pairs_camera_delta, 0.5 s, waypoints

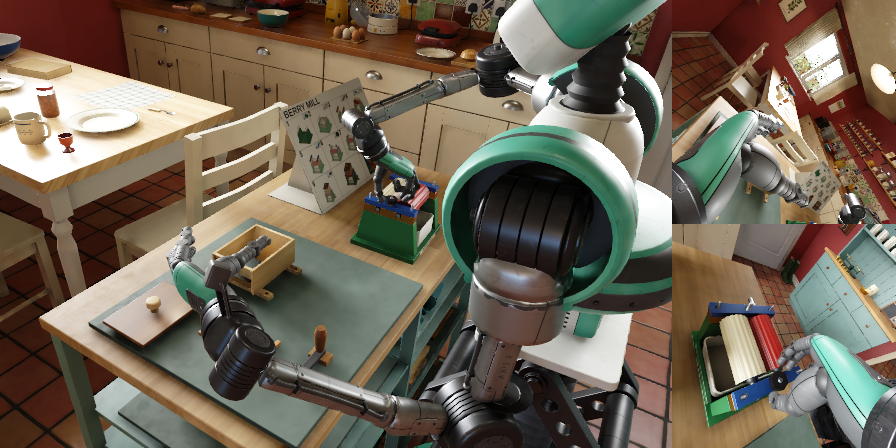R 135 -65 1238, -4 84 54, 97 -9 21, 41, tips 15 19 124, 24 74 125, 6 75 125, -10 40 66, -21 39 59. L -159 22 742, 24 -56 79, 97 7 -24, 96, tips 15 12 123, 21 -106 124, 4 -106 125, -13 -107 122, -28 -104 102. Base. Camera 738, 5 -85 -52

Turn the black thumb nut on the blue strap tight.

R: position x=+1 y=+1 z=+1 rotation rx=-0.4 ry=+0.2 rz=+0.5 grip=-11 thumb thumb_x=+0 thumb_y=+2 thumb_z=+0 index index_x=-1 index_y=-7 index_z=+0 middle middle_x=+0 middle_y=-9 middle_z=+0 ring ring_x=+0 ring_y=+0 ring_z=-1 little little_x=+0 little_y=+0 little_z=+0 | L: position x=+0 y=+0 z=+1 | base forward=+0 left=+0 turn_left=+0.0
